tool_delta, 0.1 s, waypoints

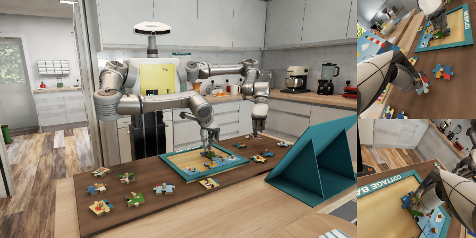R 125 361 896, -2 100 -2, 58 3 82, 9, tips 16 33 135, 16 69 136, 7 47 74, -10 44 66. L 369 328 988, 0 100 0, 37 0 93, 1, tips 16 -38 135, 17 -62 136, 7 -48 72, -11 -45 64. Base. Camera 412, -1 24 97, 100 3 0

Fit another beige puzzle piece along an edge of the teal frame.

R492484481500500500501t500499500i500500500m500500504r500500505 L552432493499499521499t501494499i501505498m500500500r500500500 B500500500
